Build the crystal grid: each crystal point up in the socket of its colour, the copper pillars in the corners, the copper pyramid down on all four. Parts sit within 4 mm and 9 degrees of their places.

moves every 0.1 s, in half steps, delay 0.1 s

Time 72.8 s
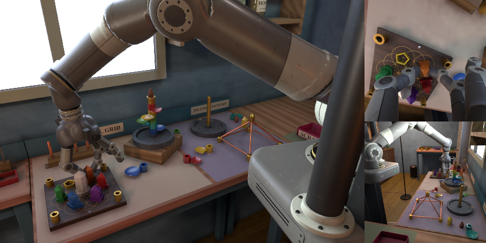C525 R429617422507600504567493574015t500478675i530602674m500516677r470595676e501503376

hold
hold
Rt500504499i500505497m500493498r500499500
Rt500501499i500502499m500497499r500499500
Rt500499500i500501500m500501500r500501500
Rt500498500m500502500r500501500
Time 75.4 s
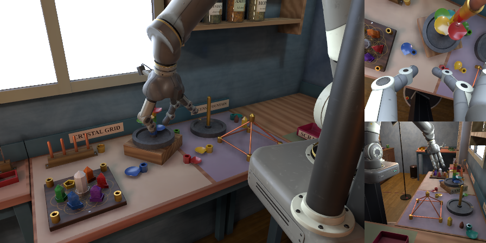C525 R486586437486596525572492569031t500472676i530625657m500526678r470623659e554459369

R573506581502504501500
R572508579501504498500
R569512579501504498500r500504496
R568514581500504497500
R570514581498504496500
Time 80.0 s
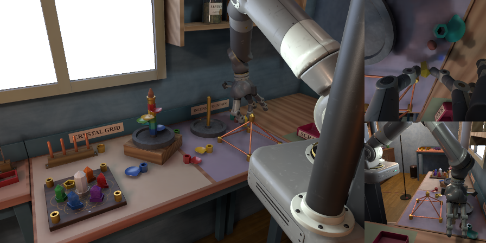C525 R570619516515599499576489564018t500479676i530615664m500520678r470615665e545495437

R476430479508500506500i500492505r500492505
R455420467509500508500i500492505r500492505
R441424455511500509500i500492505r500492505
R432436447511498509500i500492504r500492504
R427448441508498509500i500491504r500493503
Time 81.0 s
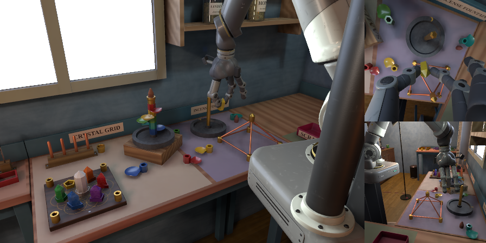C525 R538589490500598517576489564018t500479676i530595676m500520678r470595676e550466399

R428482421505500507500
R424484420506498505500
R427486419505498504500
R430490419502498504500
R427490419500498503500
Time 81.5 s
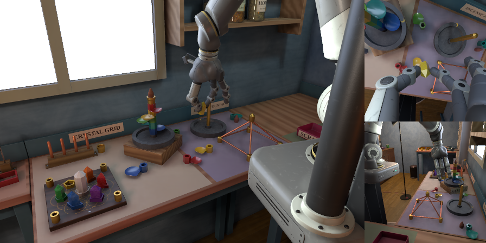C525 R520585470495597522576489564018t500479676i530595676m500520678r470594677e557460382

R427490419502498501500
R427492419500498500500
R425494421
R423496424497498500500
R420498424
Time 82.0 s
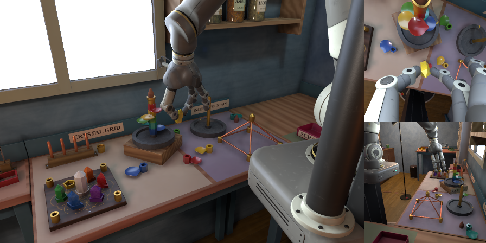C525 R497583446494597523575489565018t500479676i530595676m500520678r470594677e559458374

R417500427497498497500
R415504430495496496500
R412508436493496496500e437524473
R410512442493498496500e430530475
R406516447494498495500
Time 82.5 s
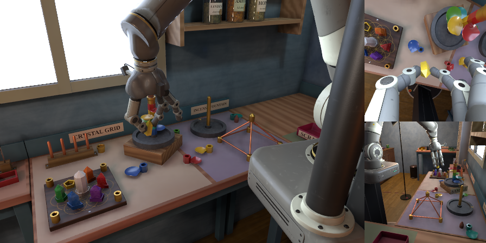C525 R474584428497598519573489567018t500479676i530595676m500520678r470594677e547462367

R403520454492498494500
R402526464492498494500
R400532473491498495500
R399538486490498494500
R399542493491498492500
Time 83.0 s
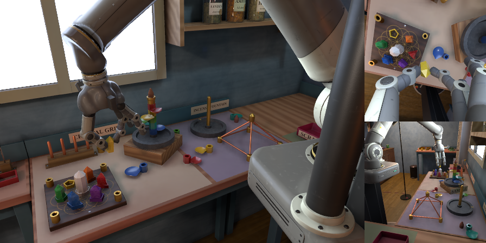C525 R446591417503599512571489569018t500479676i530595676m500520678r470594677e524476365

R402548498491498492500
R408550498491498492500
R419550500490498494500
R428552499491500495500
R448548500493500496500
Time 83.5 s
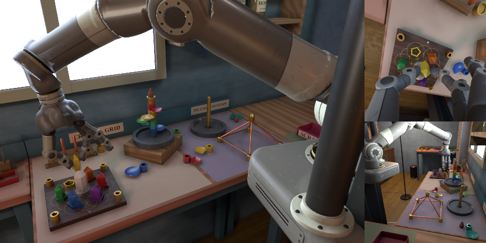C525 R422604415513599503569489571018t500479676i530595676m500520678r470594677e501503373

R471542504494498498500
R488524505
R497508503500500500500
hold
hold
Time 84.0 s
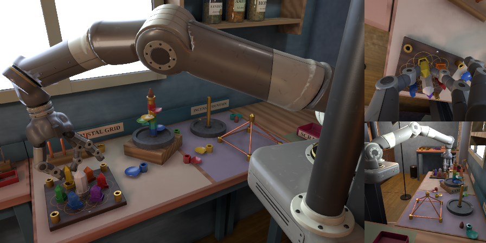C525 R416612415516599500569489572018t500479676i530595676m500520678r470594677e494518379

hold
hold
R500498500
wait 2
R500508500497500500500
R500516500496500499500
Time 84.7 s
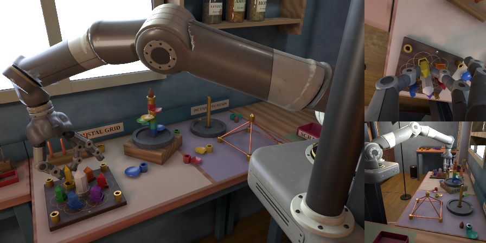C525 R416612415515599500569489572018t500479676i530595676m500520678r470594677e494518379

R500520500
R498518499
R501516498
R502512501
R500506500
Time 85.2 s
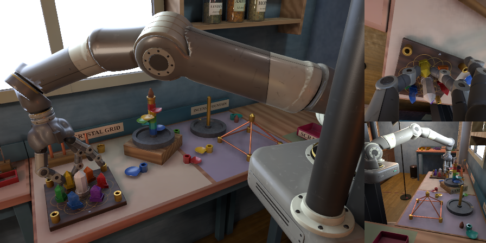C525 R416617415516599499569490572018t500479676i530595676m500520678r470594677e493521380

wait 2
Rt500504499m500494499
Rt500499500m500499500
R500500500t500498500m500501500
Rt500497500m500503500
Rt500496500m500504500
Rt500493500i500509496m500506500r500509496
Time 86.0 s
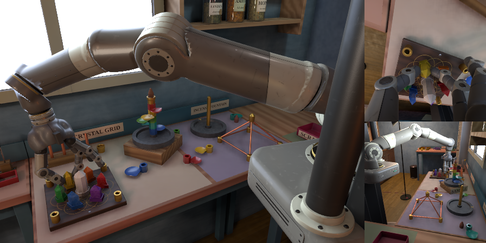C525 R415617415516599499569490572022t500477676i530595676m500523678r470594677e493522380

Ri500516492m500504500r500517491
Rt500496500i500521488r500517491
R503496500i500519488r500516489
R503482500500498500500i500514489r500513490
R500468500500494500500i500509493r500511491
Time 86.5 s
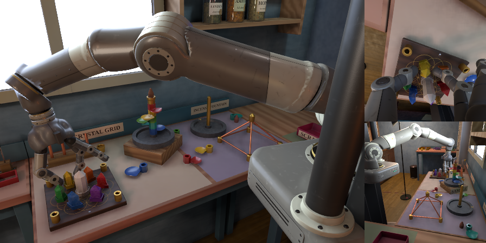C525 R416616415516599499569490572033t500471676i530617663m500527678r470614666e493521380

R500464500500484500500i500505495r500509493
R500466500498474499500
R500464500498466499500
R502464501500464500500i500505496
R500466503500464500500i500505496
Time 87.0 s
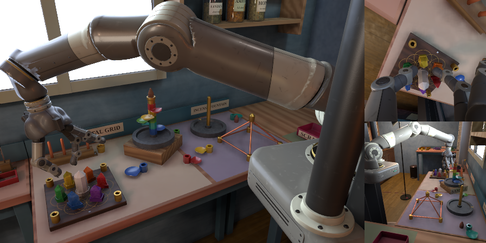C525 R415607415516599502551490586033t500471676i530619662m500527678r470625657e494517380

R500466503498462499500
R500468506500462497500
R502470507501464498500
R502470507500464500500
R501472508498462499500
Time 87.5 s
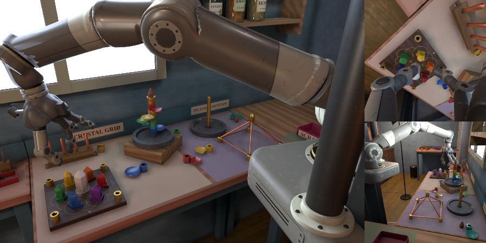C525 R416598417515599507518490598033t500471676i530625657m500527678r470625657e497512380

R500474513500462500500
R501478514501464498500
R501480517501464498500
R500484521500464500500
R502486523500464500500
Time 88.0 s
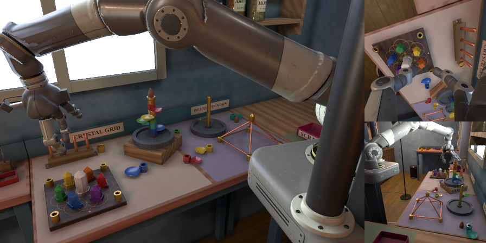C525 R415592421512598512482490598033t500471676i530625657m500527678r470625657e499507380

R502488523501464498500
R500488521501462498500
R501492524500462500500
R503492524500464500500
R503492524501464498500
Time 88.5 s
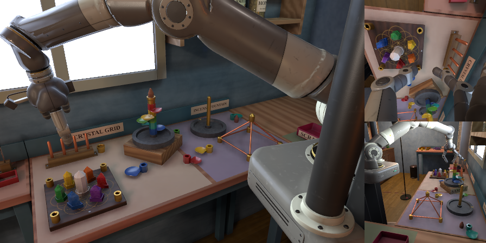C525 R416589427508598516448490585033t500471676i530625657m500527678r470625657e502503383

R502492523501464498500
R501494524500464500500
R499494526500464500500
R502494523500464500500
R503496524500464500500
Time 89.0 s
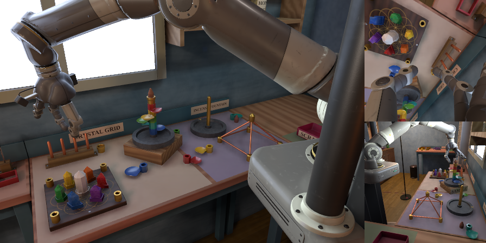C525 R416587434503598518422490562033t500471676i530625657m500527678r470625657e505500387

R501494524502462501500
R502494525503462500500
R502496523501464498500
R502496525500464500500
R502496525502464501500
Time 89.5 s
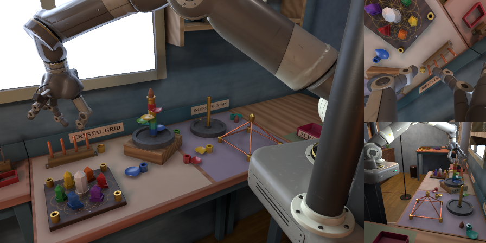C525 R416586440497598519406490534033t500471676i530625657m500527678r470625657e508496392

R502494525502464501500
R501494524500464500500
R501496527500462500500
R504496527500462500500
R503496524502464501500
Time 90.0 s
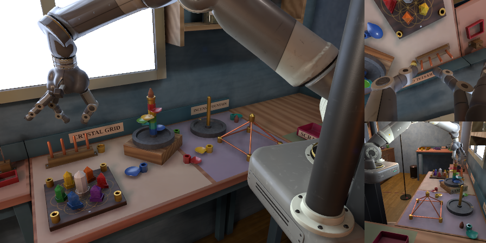C525 R416585447489598517401490494033t500471676i530625657m500527678r470625657e512494398

R502494525502464501500
R501494527500464500500
R499492528500464500500
R501494527502464501500
R501496527502462501500
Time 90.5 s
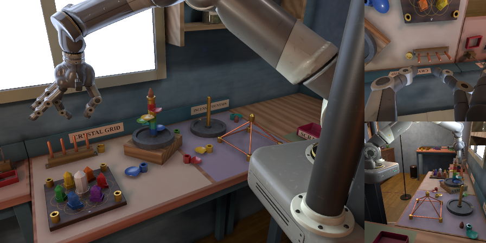C525 R416583454484598513409490460033t500471676i530625657m500527678r470625657e515494405

R501500527500462500500
R501506527500464500500
R502516523500464503500
R501522517500464503500
R502528513500464500500
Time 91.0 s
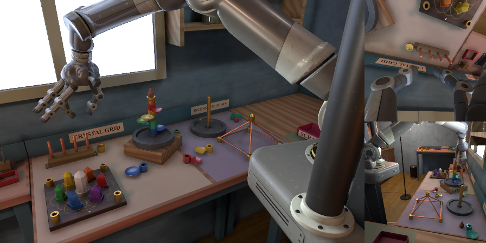C525 R417585461479598507429490431033t500471676i530625657m500527678r470625657e518497413

R499530510500464500500
R500532506502462501500
R502534504500462503500
R502534504499466502500
R500534506500470500500
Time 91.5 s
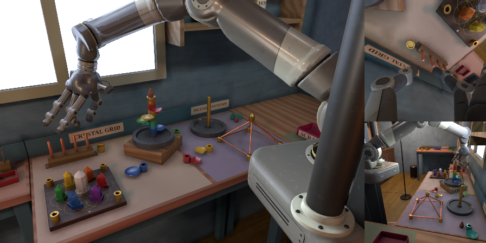C525 R417594463477597499458490410033t500471676i530625657m500527678r470625657e519502421

R499526502502474501500
R500518500502482501500
R501508498
R500504500500498500500
hold
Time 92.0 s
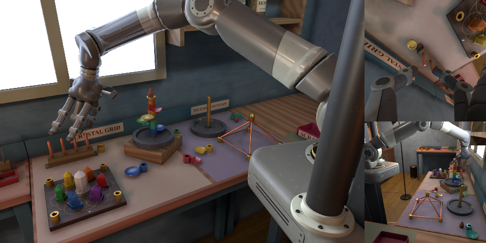C525 R416600463477597496473490404033t500471676i530625657m500527678r470625657e518507424

hold
R501516498t500505500m500495500
R501532498t500506500e494508500
R501540498m500495500e493512502
R501536498499500502500t500503499m500495499e495512503
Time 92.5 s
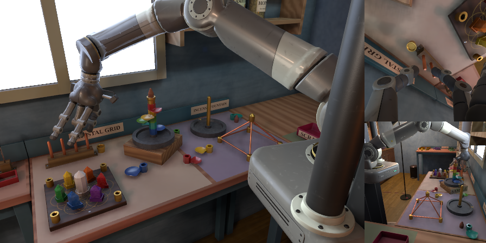C525 R417604463477597496474490404025t500475676i530625657m500523678r470625657e518508424

R503522500t500501500m500499500e497508503
Rm500499500e499502502
hold
hold
R500502500t500504500m500496500
Rt500505500m500495500
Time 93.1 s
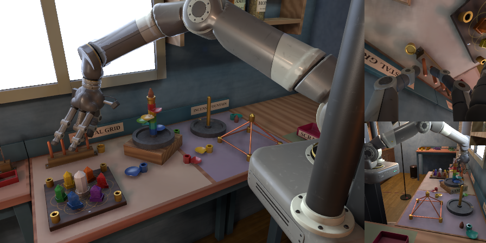C525 R417608463477597496474489404021t500476676i530625657m500521678r470625657e517510425

R498502499t500505500m500495500
Rt500505500m500495500
R500500500501500498500t500505500m500495500
Rt500505500m500495500
Rt500502500m500498500
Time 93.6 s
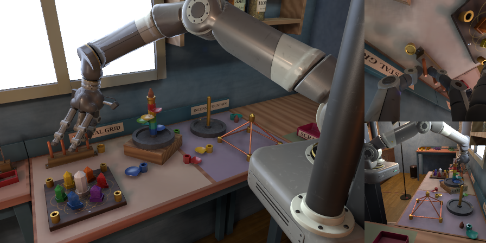C525 R416609463477597496474490404009t500483676i530625657m500515678r470625657e517510425

Rt500508497i500498501m500487495r500498501
Rt500515492i500495504m500475487r500495504
Rt500522489i500493506m500466481r500492506
R500494500i500492506r500492506
R502486501t500522490i500492506r500492506
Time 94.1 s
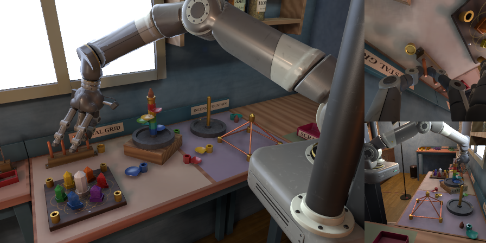C525 R416609463478597496474490404003t500485675i530619661m500512678r470619662e517510424

R502466501t500521490i500492506r500492505
R503448497i500492505r500492505
R510430485i500492505r500492505
R522424471i500492505r500492505
R538434449i500492505r500492505
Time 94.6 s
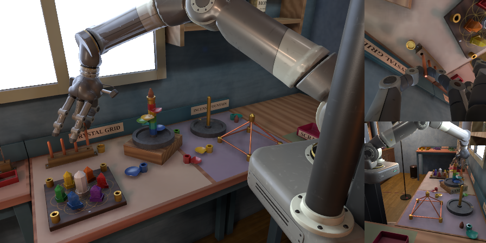C525 R418596461477597496474490404003t500486675i530607670m500512678r470607670e519504423

R551452431i500492505r500492504
R559474419i500493503r500492504
R561496416498500499500
R556522427
R544540443i500497501r500498501
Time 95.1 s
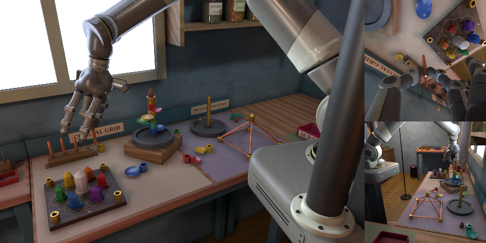C525 R432588441477597497473490404003t500486675i530597675m500512678r470596675e532483413

R524546465
R511540483
R504522495
R503506500
hold
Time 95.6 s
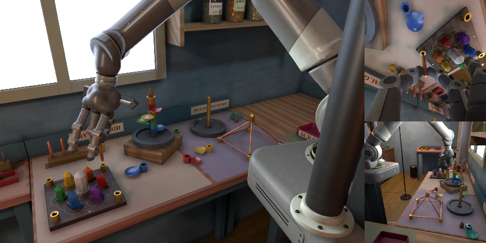C525 R437597434477597496473490404003t500486675i530595676m500512678r470595676e534480411

hold
R500510500498500499500
R500520500
R499524502498500499500
R500524500
R500524500
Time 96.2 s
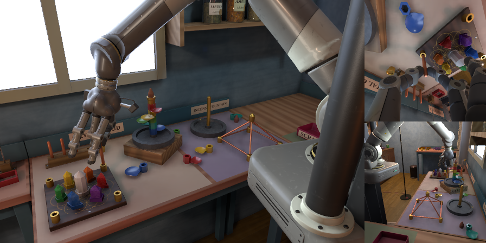C525 R437601434478598495473489404003t500486675i530595676m500512678r470595676e533482413

R500524500
R502526501
R503528500
R503524500
R504526498
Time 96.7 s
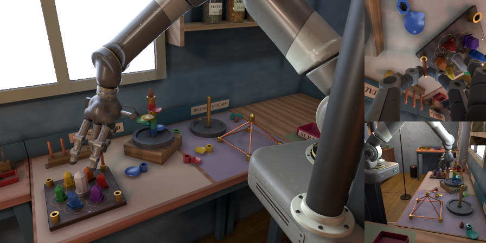C525 R437607434478597495474489404003t500486675i530594676m500512678r470595676e531485414

hold
hold
hold
R507506498t500514494m500474487
R505502497t500505498m500491496
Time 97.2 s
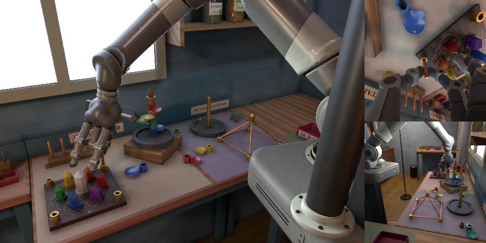C525 R437609435478597495474489404001t500487674i530594676m500512677r470595676e530486415

Rt500499500m500501500
R506502500t500498500m500502500
R504502498t500497500m500503500
Rt500496500m500503500
Rt500493500i500514493m500505499r500514493
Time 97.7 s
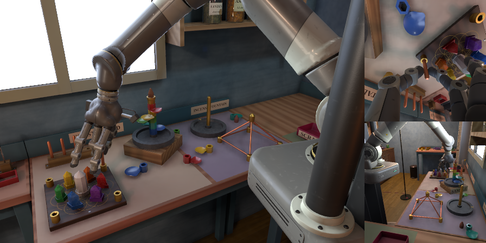C525 R437609434478597495473489404008t500485675i530594676m500515678r470595676e530486415

Rt500493501i500517491m500505500r500520489
Rt500495501i500521488m500503500r500522486
R500488500t500498501i500518488r500515489
R500470500i500513490r500511491
R491450508500502500500i500508493
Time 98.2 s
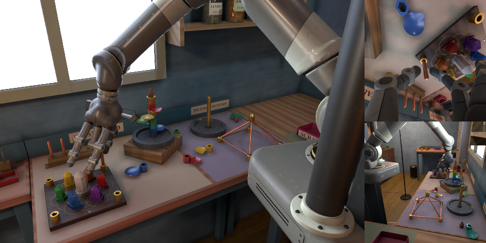C525 R437608434478597495473489404019t500478676i530616664m500520678r470617663e531485414

R475434523500506500500r500504496
R454434539500510500500r500502498
R436448551500510500500
R424468559502512501500i500501499
R417484564502512501500r500501500
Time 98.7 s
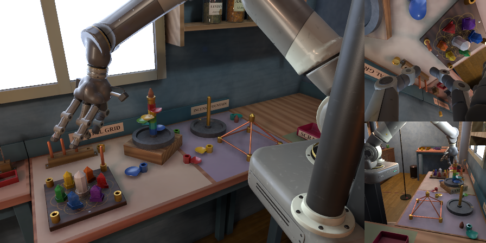C525 R428592442478597496468489406019t500477676i530624657m500520678r470624657e529486414

R421506562502512501500
R433530554502510501500
R451542540502508501500
R472542524
R489532509503502503500
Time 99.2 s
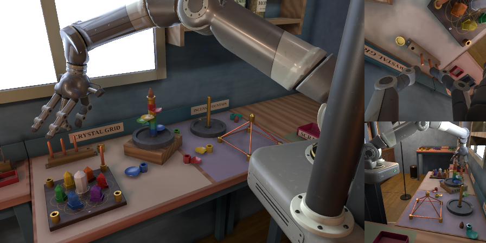C525 R409596457478598499458489410019t500477676i530625657m500520678r470625657e513509418

R497514503
hold
hold
hold
R500516500
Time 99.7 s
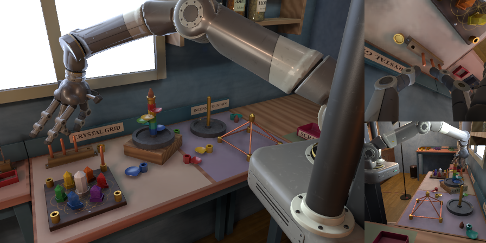C525 R408600458477597500458490410019t500477676i530625657m500520678r470625657e512511419

R501532498
R501540498
R500536500
R500524500
R500508500
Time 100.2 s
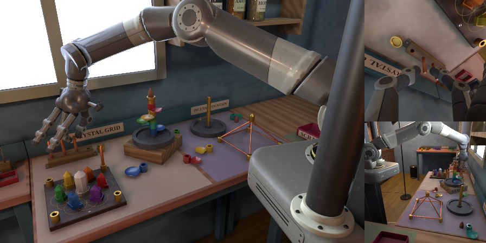C525 R408607458477597500458490410019t500477676i530625657m500520678r470625657e511514420

hold
hold
Rt500504500m500496500
R502500501499502502500t500505500
R503500500t500505500m500496500
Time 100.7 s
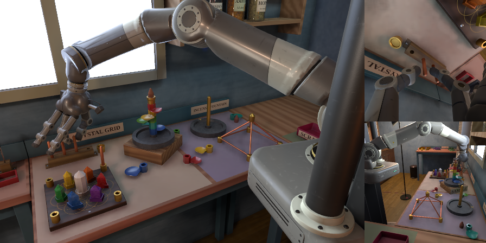C525 R407608458477597500458490410018t500478676i530625657m500520678r470625657e511514420

R503500500500500500500t500505500m500496500
Rt500505500m500496500
Rt500505500m500496500
R500500500t500501500m500499500
Rt500508496i500497503m500487494r500498502
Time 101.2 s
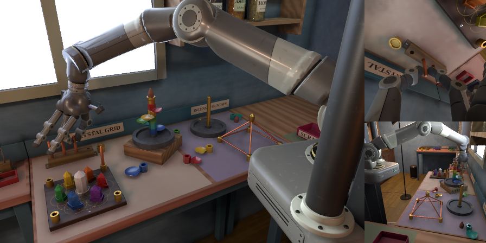C525 R408609458477597500457490410007t500485676i530625657m500515678r470625657e511514420

Rt500515492i500493506m500475487r500494505
Rt500521489i500493506m500467482r500492507
R500494500i500492506r500492507
R500486500i500492506r500492506
R500470500i500492506r500492506
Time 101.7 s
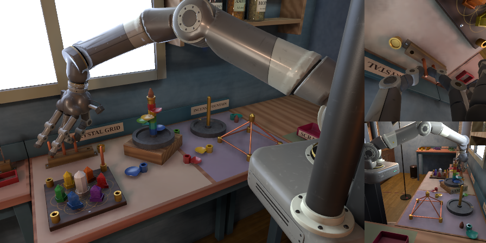C525 R408608458477597500457490410003t500486675i530617663m500513677r470617664e511514420

R501454498i500492505r500493505
R508446491i500492505r500492505
R517446480i500492505r500495503
R534448460i500492505r500496502
R549454442i500492505r500496502
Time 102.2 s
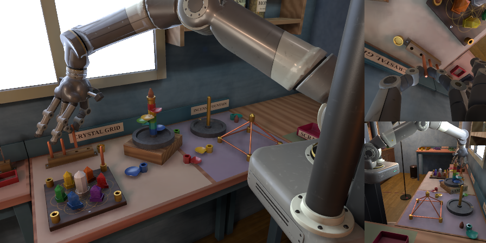C525 R410596455476597500457490410003t500486675i530605671m500513677r470606671e514507418

R560462430i500494503r500495503e549410463
R562472427r500495503e551418459
R562482424
R563488422i500498501
R564490421
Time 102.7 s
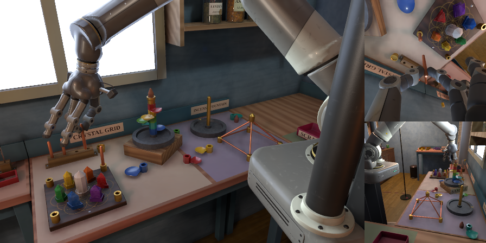C525 R424588437476597500457490410003t500486675i530597675m500513677r470601674e528484408

R563494422
R563500422
R563504422
R563510422
R562518424
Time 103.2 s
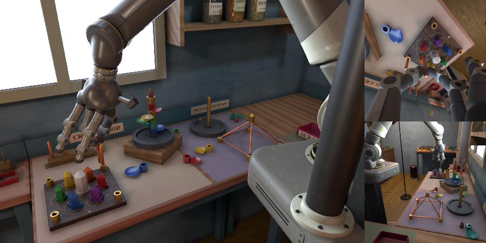C525 R442587416476597500457490410003t500486675i530596676m500513677r470600675e541470397

R556528434
R547534445
R530534462
R514530480
R505518494
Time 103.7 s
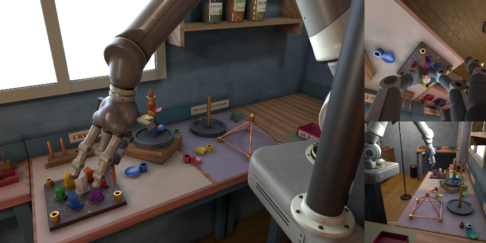C525 R455596399476597500457490410003t500486675i530596676m500513677r470600675e547465390

R503506500
hold
hold
R499508502498500499500
R500518503
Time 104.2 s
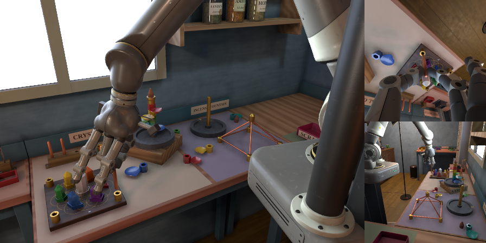C525 R456598398477597500457489410003t500486675i530596676m500513677r470600675e546465390

R500520503
R502520501
R500520500
R500520500
R500520500
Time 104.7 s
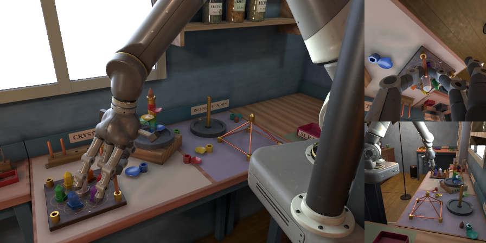C525 R455603399477597499457489410003t500487675i530596676m500513677r470600675e543467392

R503522500
R502522501
R502522501
R503522500
R503524500
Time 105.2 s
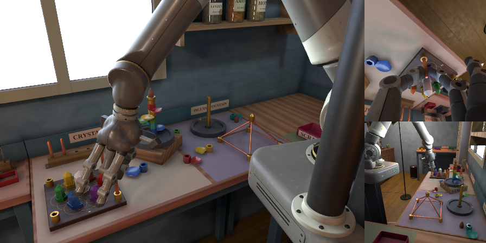C525 R456607399477597499457489410003t500487674i530596676m500513677r470600675e540469393

R500514500
hold
hold
R500504500t500514494i500499500m500475488
R500500500t500505498m500491497
Rt500499500i500501500m500501500
